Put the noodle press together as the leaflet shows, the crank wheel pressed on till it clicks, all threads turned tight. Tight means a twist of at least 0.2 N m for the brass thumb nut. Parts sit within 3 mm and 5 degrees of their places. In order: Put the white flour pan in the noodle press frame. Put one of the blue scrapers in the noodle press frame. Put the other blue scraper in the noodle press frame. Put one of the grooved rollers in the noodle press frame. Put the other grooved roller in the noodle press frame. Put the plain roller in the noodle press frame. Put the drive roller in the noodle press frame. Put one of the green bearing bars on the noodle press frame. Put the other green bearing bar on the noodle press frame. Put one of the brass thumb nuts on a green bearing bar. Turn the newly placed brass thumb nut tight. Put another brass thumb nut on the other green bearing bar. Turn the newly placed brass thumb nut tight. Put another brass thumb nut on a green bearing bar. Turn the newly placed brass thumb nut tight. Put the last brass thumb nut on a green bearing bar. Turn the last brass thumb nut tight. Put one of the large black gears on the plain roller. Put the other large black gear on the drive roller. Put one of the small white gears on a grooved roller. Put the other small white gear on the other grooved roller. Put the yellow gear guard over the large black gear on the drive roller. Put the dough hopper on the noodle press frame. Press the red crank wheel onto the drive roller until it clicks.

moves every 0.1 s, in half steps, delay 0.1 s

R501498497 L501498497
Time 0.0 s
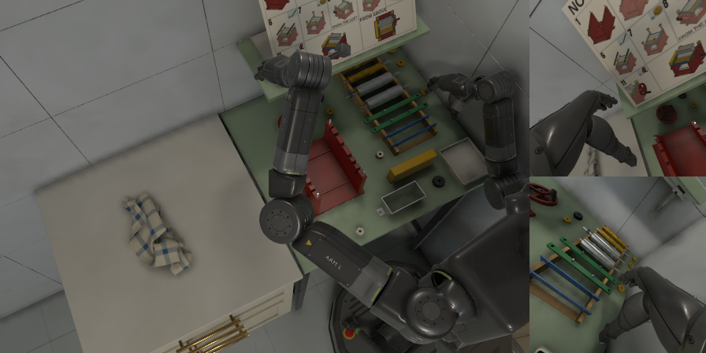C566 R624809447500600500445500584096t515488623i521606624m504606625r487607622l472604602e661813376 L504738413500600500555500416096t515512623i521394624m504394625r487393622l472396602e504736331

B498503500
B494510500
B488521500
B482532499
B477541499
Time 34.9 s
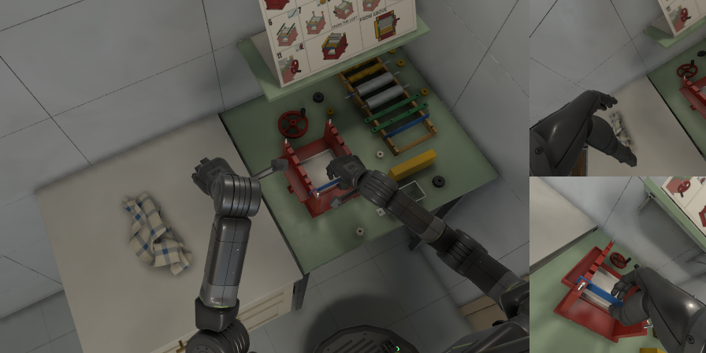C566 R541805383493599509456489589016t515532624i524562625m506562625r490540565l479540559e617800328 L471738348500600500554500416096t515512623i521394624m504394625r487393622l472396602e471736266

R572466563495500498500
R592486581
R595500582497498497500
R598508583497498497500
R602510588497498497500
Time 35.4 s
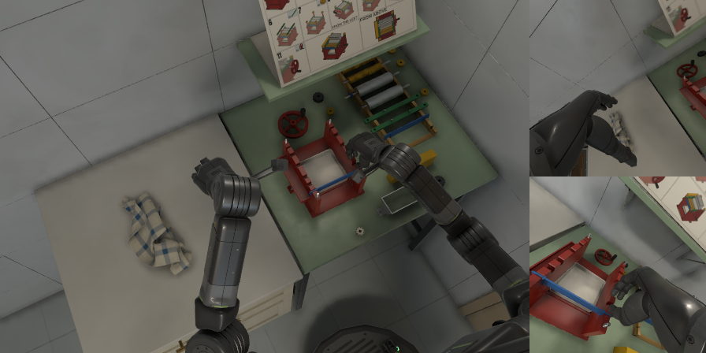C566 R556798397495600506456492589016t515532624i524562625m506562625r490540566l478539560e624795335 L471738348500600500554500416096t515512623i521394624m504394625r487393622l472396602e471736266

R603514591497498497500
R603518591497498497500
R603528591497500497500
R602536589498500496500
R598548585498498496500
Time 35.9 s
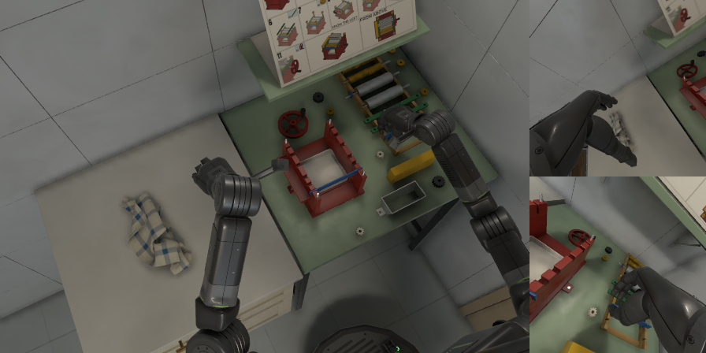C566 R584804422497600502454497589016t515532624i524562625m506562625r490540566l478539560e638787341 L471738348500600500554500416096t515512623i521394624m504394625r487393622l472396602e471736266

R591556577498498496500
R565556557
R541550537499500498500
R517530515
R505512502
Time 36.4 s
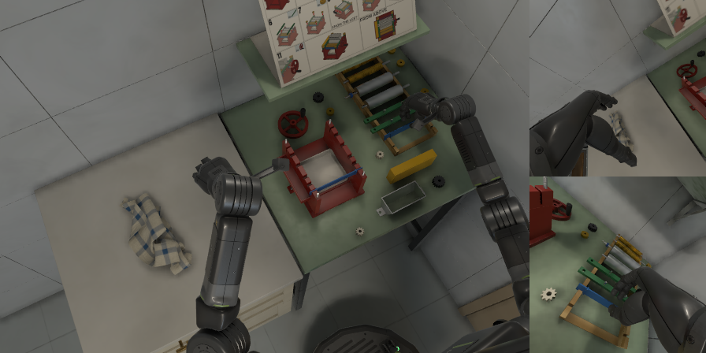C566 R601816437499600500453500588016t515532624i524562625m506562625r490540566l478539560e640782344 L471738348500600500554500416096t515512623i521394624m504394625r487393622l472396602e471736266

hold
hold
hold
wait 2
R497496497
R496494495
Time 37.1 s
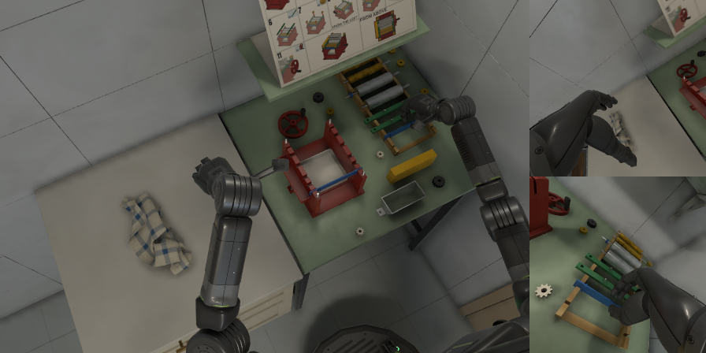C566 R602818437500600500453500588016t515532624i524562625m506562625r490540566l478539560e640782344 L471738348500600500554500416096t515512623i521394624m504394625r487393622l472396602e471736266

hold
R498496496
hold
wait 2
R497502499497500497500
R494506502493500494500
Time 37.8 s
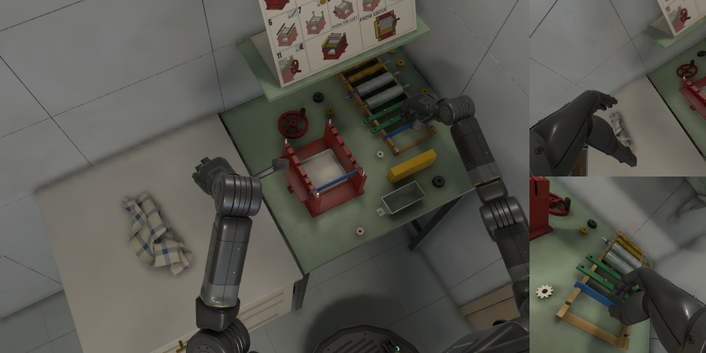C566 R602818437500600500453500588016t515532624i524562625m506562625r490540566l478539560e639782344 L471738348500600500554500416096t515512623i521394624m504394625r487393622l472396602e471736266

R494512502493500494500
R498516501494500496500
R501520497
R501520497
R500514496
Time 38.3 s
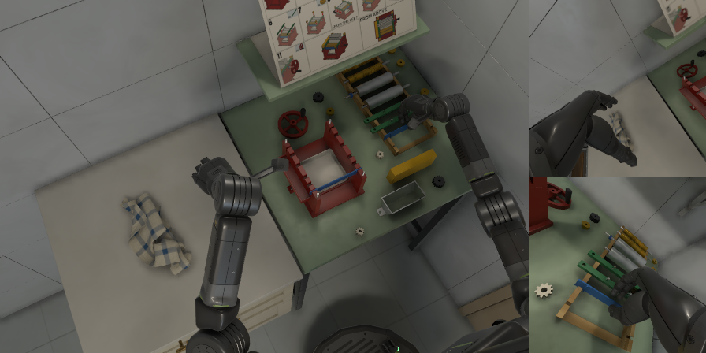C566 R601822438503600495453506588016t515532624i524562625m506562625r490540566l478539560e636780346 L471738348500600500554500416096t515512623i521394624m504394625r487393622l472396602e471736266

hold
hold
hold
Rt500504500i500496500m500496500
hold
Rt500504500i500495500m500496500
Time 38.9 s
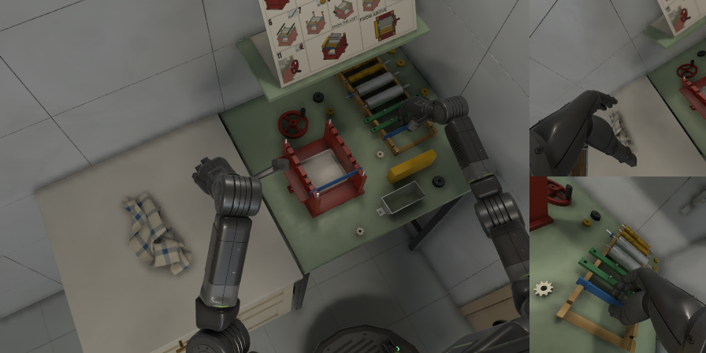C566 R601824438503600495453506588012t515533624i524560625m506560625r490540566l478539560e636780346 L471738348500600500554500416096t515512623i521394624m504394625r487393622l472396602e471736266

Rt500504500i500495500m500496500
Rt500504500i500495500m500496500
Rt500504500i500495500m500496500
Rt499500500i500495500m500496500
Rt500501500i500499500m501500500
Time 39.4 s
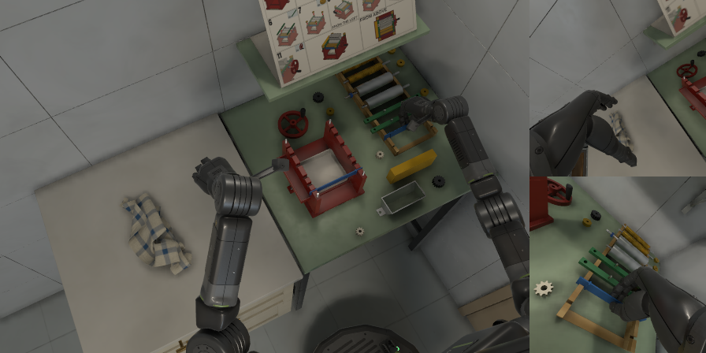C566 R601824438503600495453506588001t515538625i524554626m506554625r490540566l478539560e636780346 L471738348500600500554500416096t515512623i521394624m504394625r487393622l472396602e471736266

Rt502519492i497491496m500493496r500500499l500501499
Rt505537480i495484491m499485490r500500497l501500497
Rt507546469i494477486m498479486l501501497
Rt507544471i493477487r500500497
R498492496i491478488r500500497l501500498
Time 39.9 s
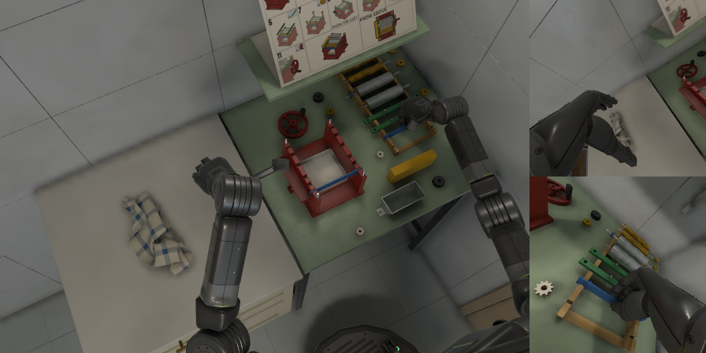C566 R601824438503600495453506588000t516540624i527552625m505552624r490540563l479539557e636780346 L471738348500600500554500416096t515512623i521394624m504394625r487393622l472396602e471736266

R499486498i493477487l500500498
R499480498i494476487r500500497l500500498
R499476498
R498480496r500501497l500501498
hold
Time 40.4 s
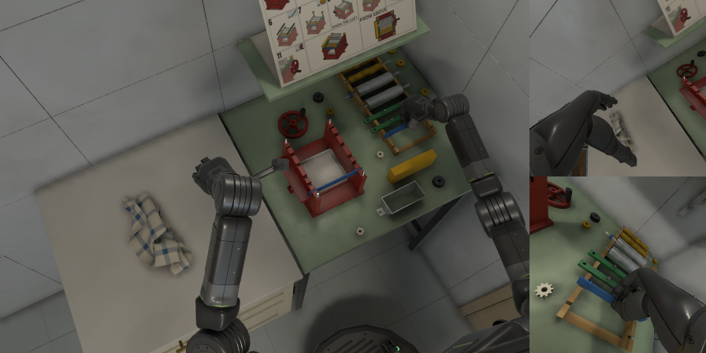C566 R601821438503600495453506588000t515541623i524552625m505553624r490540559l479540554e636780346 L471738348500600500554500416096t515512623i521394624m504394625r487393622l472396602e471736266

R500492496
R501494497i494475486r500501499l500501498
hold
hold
Ri494475486r499501499
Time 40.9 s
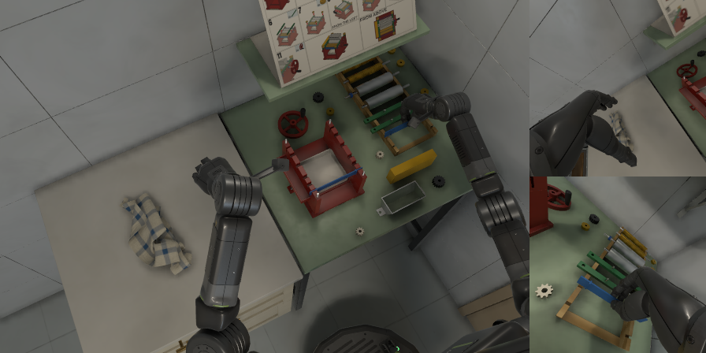C566 R601820438503600495453506588000t515541623i523553625m505553624r490541557l478541551e636779346 L471738348500600500554500416096t515512623i521394624m504394625r487393622l472396602e471736266

hold
hold
R486472493503500501500
R470444486503500503500
R441420477507500506500
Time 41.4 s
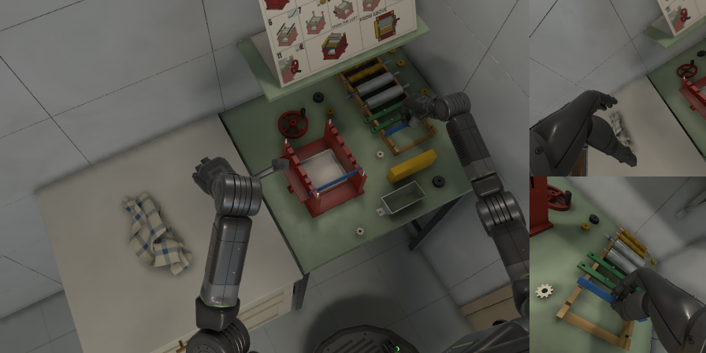C566 R600819438503600495453505588000t515541623i524552625m505553624r490542556l478542551e636780346 L471738348500600500554500416096t515512623i521394624m504394625r487393622l472396602e471736266

R414414471507500506500
R390420466507500506500
R381432463507500506500
R380452461507500506500
R383468464506500504500
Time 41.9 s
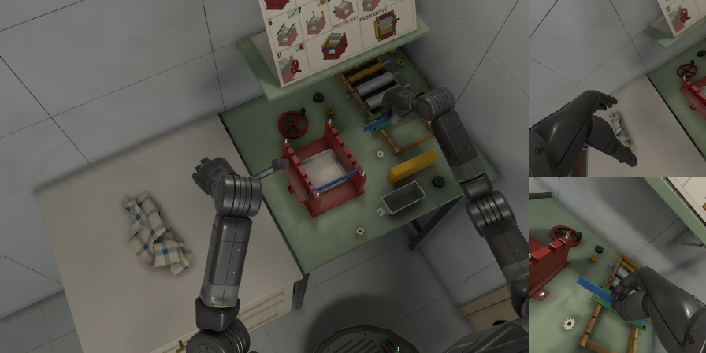C566 R579801432498600501453498588000t515541623i524552625m505553624r490542556l478542551e629779347 L471738348500600500554500416096t515512623i521394624m504394625r487393622l472396602e471736266

R390482466504500505500
R391488468503500503500
R388490466503500503500
R381488465505500502500
R374488464505500502500
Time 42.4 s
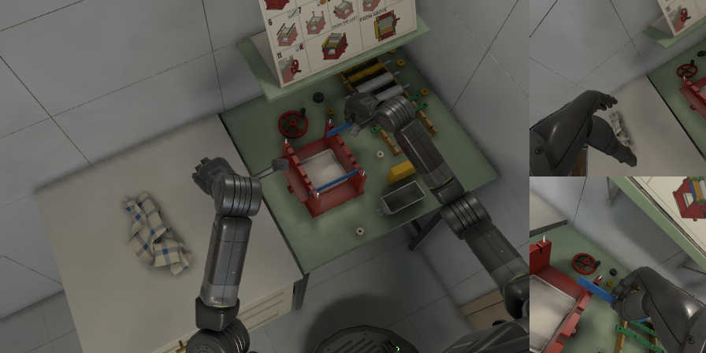C566 R548796423495600505454493588000t515541623i524552625m505553624r490542556l478542551e609778345 L471738348500600500554500416096t515512623i521394624m504394625r487393622l472396602e471736266

R376494463505500502500
R403510471503500503500
R437524479503500503500
R472520490503500503500
hold
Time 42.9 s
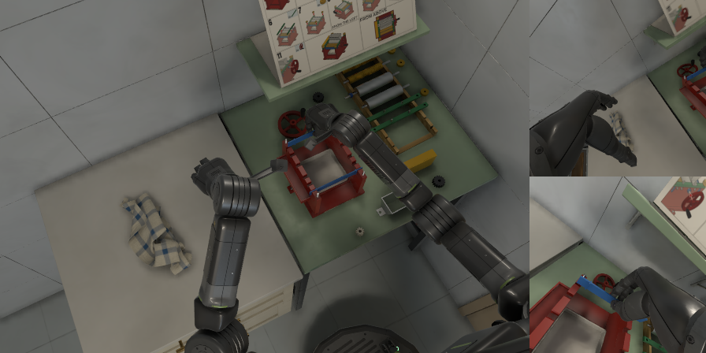C566 R525797417493599508454490588000t515541623i524552625m505553624r490542556l478542551e596774341 L471738348500600500554500416096t515512623i521394624m504394625r487393622l472396602e471736266

Rt507542472i493474485m499480487r500501499
hold
hold
hold
hold
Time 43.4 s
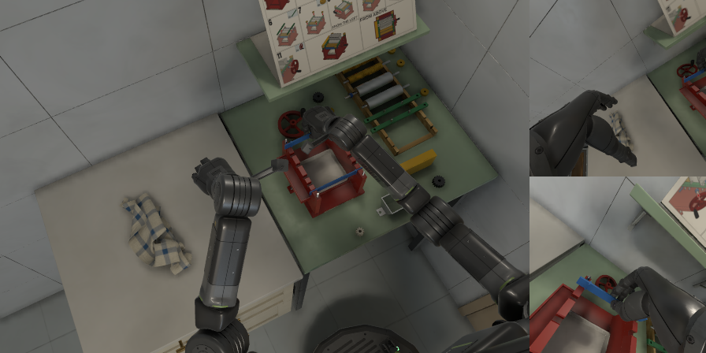C566 R523798417492599509454488588000t515541623i524552625m506553624r490543556l478542551e596775341 L471738348500600500554500416096t515512623i521394624m504394625r487393622l472396602e471736266

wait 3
R504498498
R506498500
hold
R504498498
hold
hold
R501498497500502500500
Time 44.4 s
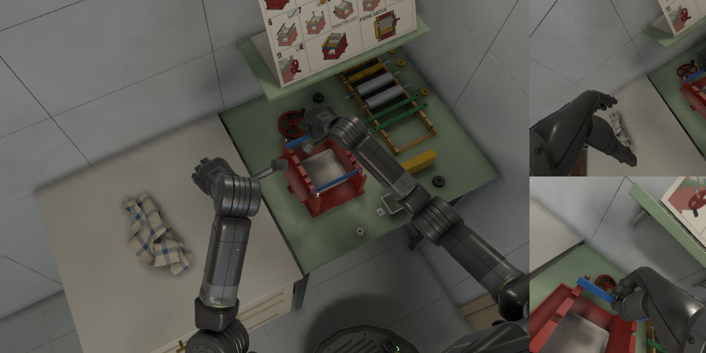C566 R524799417492599509454488588000t515541623i524552625m506553624r490543556l478542551e596775341 L471738348500600500554500416096t515512623i521394624m504394625r487393622l472396602e471736266

R501500497502506499500
R501504497
R501512497
R501516497
R501518497
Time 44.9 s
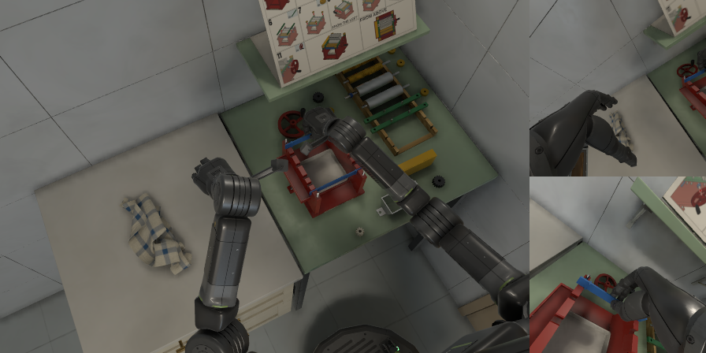C566 R524800417493599510456488589000t515541623i524552625m506553624r490543556l478542551e596776340 L471738348500600500554500416096t515512623i521394624m504394625r487393622l472396602e471736266

R501518497
R503516497
R503514497
R504512498
R502508499
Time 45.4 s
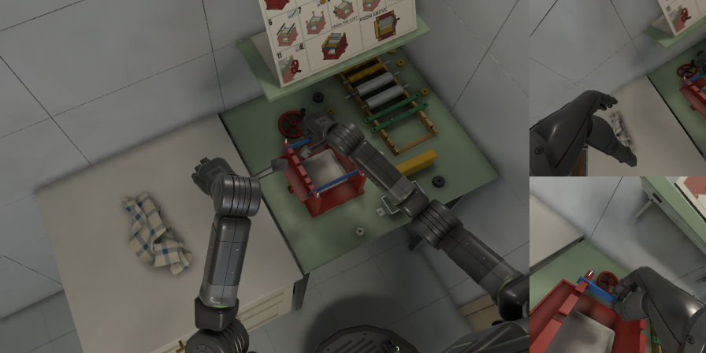C566 R524805417493599510456488589000t515541623i524552625m506553624r490543556l478542551e596778339 L471738348500600500554500416096t515512623i521394624m504394625r487393622l472396602e471736266

R501504497t506542473i493474484m498481488
hold
hold
hold
Rt503523489i496486493m499490495
Rt500501500i500500501m500499500
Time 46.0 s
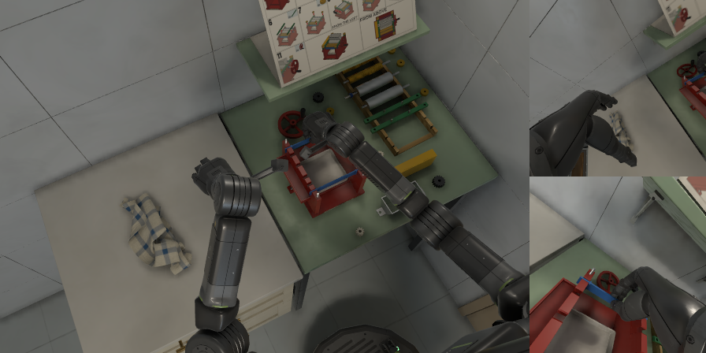C566 R524806417493599510456488589000t515541623i523552625m507553624r490543556l478542551e596778339 L471738348500600500554500416096t515512623i521394624m504394625r487393622l472396602e471736266

Rt500499500i501501500m500501500
Rt500499500i502501500m499501500
Rt500499499i501502499m499502499
Rt500498499i500502499m500502499
Rt500493500i500507499m500507500r500499504l500499503
